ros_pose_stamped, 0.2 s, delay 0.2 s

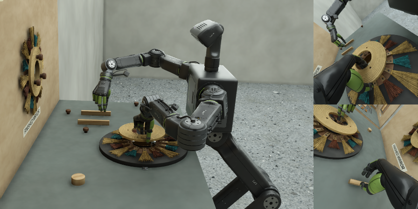R 501 -215 931, 0 0 -100, 26 96 0, 20, tips 15 29 124, 24 64 125, 6 65 125, -10 40 66, -22 40 59. L 300 123 925, 2 -6 -100, -20 98 -6, 50, tips 15 -14 124, 24 -79 125, 6 -79 125, -10 -43 56, -22 -42 51. Base. Camera 382 1677 1580, -7 -95 -31, -100 6 6
right_pose: {position: {x: 0.5011, y: -0.2147, z: 0.9312}, orientation: {x: 0.132, y: 0.991, z: 0.001, w: 0.000}}
right_gripper: {position: 0.0198}
right_thumb: {thumb_x: 0.0145, thumb_y: 0.0295, thumb_z: 0.1241}
right_index: {index_x: 0.0243, index_y: 0.0639, index_z: 0.1250}
right_middle: {middle_x: 0.0061, middle_y: 0.0646, middle_z: 0.1251}
right_ring: {ring_x: -0.0098, ring_y: 0.0403, ring_z: 0.0656}
right_little: {little_x: -0.0215, little_y: 0.0395, little_z: 0.0591}
left_pose: {position: {x: 0.3003, y: 0.1235, z: 0.9249}, orientation: {x: -0.101, y: 0.994, z: -0.030, w: 0.006}}
left_gripper: {position: 0.0499}
left_thumb: {thumb_x: 0.0150, thumb_y: -0.0144, thumb_z: 0.1244}
left_index: {index_x: 0.0235, index_y: -0.0791, index_z: 0.1254}
left_middle: {middle_x: 0.0064, middle_y: -0.0795, middle_z: 0.1252}
left_ring: {ring_x: -0.0103, ring_y: -0.0428, ring_z: 0.0556}
left_little: {little_x: -0.0221, little_y: -0.0422, little_z: 0.0505}
base: {forward: 0.0000, left: 0.0000, turn_left: 0.000}

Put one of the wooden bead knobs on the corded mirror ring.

right_pose: {position: {x: 0.5871, y: -0.2783, z: 0.9322}, orientation: {x: 0.388, y: 0.922, z: -0.001, w: 0.001}}
right_gripper: {position: 0.0196}
right_thumb: {thumb_x: 0.0147, thumb_y: 0.0298, thumb_z: 0.1241}
right_index: {index_x: 0.0243, index_y: 0.0640, index_z: 0.1250}
right_middle: {middle_x: 0.0060, middle_y: 0.0641, middle_z: 0.1257}
right_ring: {ring_x: -0.0098, ring_y: 0.0405, ring_z: 0.0652}
right_little: {little_x: -0.0209, little_y: 0.0397, little_z: 0.0583}
left_pose: {position: {x: 0.2894, y: 0.1208, z: 0.9068}, orientation: {x: -0.098, y: 0.995, z: -0.029, w: 0.001}}
left_gripper: {position: 0.0348}
left_thumb: {thumb_x: 0.0167, thumb_y: -0.0444, thumb_z: 0.1175}
left_index: {index_x: 0.0232, index_y: -0.0640, index_z: 0.1232}
left_middle: {middle_x: 0.0052, middle_y: -0.0633, middle_z: 0.1211}
left_ring: {ring_x: -0.0104, ring_y: -0.0430, ring_z: 0.0553}
left_little: {little_x: -0.0217, little_y: -0.0421, little_z: 0.0505}
